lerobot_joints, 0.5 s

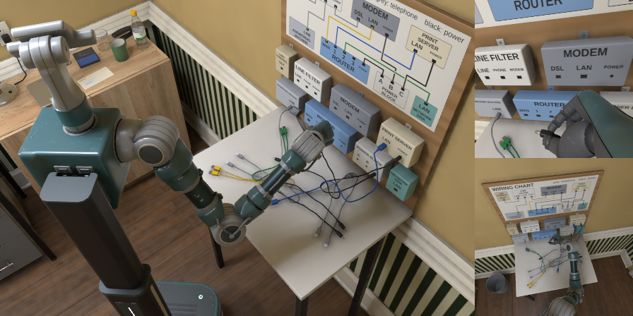R joints -10 23 66 109 53 -76 25, 354 -560 220, 59 35 -73, 53 -85 3, 0, tips 16 38 124, 16 58 125, 6 45 63, -10 43 56, -22 42 51. Torso joints 864. Base. Camera -626 -485 1248, 64 11 -76, 8 -99 -8
{"j1.pos": -10.0, "j2.pos": 23.1, "j3.pos": 65.6, "j4.pos": 108.9, "j5.pos": 53.3, "j6.pos": -76.5, "j7.pos": 25.1, "grip.pos": 0, "thumb_x.pos": 16.4, "thumb_y.pos": 37.6, "thumb_z.pos": 124.2, "index_x.pos": 15.7, "index_y.pos": 57.6, "index_z.pos": 125.4, "middle_x.pos": 6.4, "middle_y.pos": 44.8, "middle_z.pos": 63.1, "ring_x.pos": -10.1, "ring_y.pos": 43.0, "ring_z.pos": 56.1, "little_x.pos": -21.9, "little_y.pos": 41.8, "little_z.pos": 51.1, "t1.pos": 864.1, "forward.pos": 0.0, "left.pos": 0.0, "turn_left.pos": 0.0}

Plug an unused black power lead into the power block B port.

{"j1.pos": -8.6, "j2.pos": 24.3, "j3.pos": 70.0, "j4.pos": 119.9, "j5.pos": 36.7, "j6.pos": -82.9, "j7.pos": 46.4, "grip.pos": 0, "thumb_x.pos": 18.3, "thumb_y.pos": 57.0, "thumb_z.pos": 116.4, "index_x.pos": 19.8, "index_y.pos": 36.7, "index_z.pos": 116.4, "middle_x.pos": 6.3, "middle_y.pos": 44.8, "middle_z.pos": 63.1, "ring_x.pos": -10.2, "ring_y.pos": 43.2, "ring_z.pos": 55.8, "little_x.pos": -21.5, "little_y.pos": 41.8, "little_z.pos": 51.2, "t1.pos": 864.1, "forward.pos": 0.0, "left.pos": 0.1, "turn_left.pos": 0.0}
